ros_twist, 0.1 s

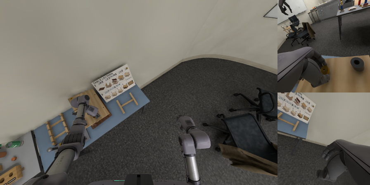R 273 -305 354, -6 -12 -99, 99 8 -7, 40, tips 15 19 124, 23 74 125, 5 74 125, -11 40 66, -27 38 59. L 354 418 185, -17 20 -97, 29 95 14, 25, tips 15 -28 124, 22 -69 125, 5 -67 125, -12 -43 55, -28 -41 51. Base. Head 0 67. Camera 218 0 1074, 39 0 -92, 0 -100 0

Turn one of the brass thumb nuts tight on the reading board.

right_twist: {linear: {x: 0.000, y: 0.000, z: 0.000}, angular: {x: 0.00, y: 0.00, z: 0.00}}
right_gripper: {position: 0.040}
right_thumb: {thumb_x: 0.000, thumb_y: 0.000, thumb_z: 0.000}
right_index: {index_x: 0.000, index_y: 0.000, index_z: 0.000}
right_middle: {middle_x: 0.000, middle_y: 0.000, middle_z: 0.000}
right_ring: {ring_x: 0.000, ring_y: 0.000, ring_z: 0.000}
right_little: {little_x: 0.000, little_y: 0.000, little_z: 0.000}
left_twist: {linear: {x: 0.000, y: 0.000, z: 0.000}, angular: {x: 0.00, y: 0.00, z: 0.00}}
left_gripper: {position: 0.035}
left_thumb: {thumb_x: -0.001, thumb_y: 0.061, thumb_z: 0.000}
left_index: {index_x: 0.010, index_y: -0.052, index_z: 0.000}
left_middle: {middle_x: 0.000, middle_y: -0.043, middle_z: 0.000}
left_ring: {ring_x: -0.001, ring_y: 0.011, ring_z: 0.030}
left_little: {little_x: -0.003, little_y: 0.006, little_z: 0.016}
cmd_vel: {linear: {x: 0.000, y: 0.000}, angular: {z: 0.00}}
head: {pan: 0.00, tilt: 0.00}
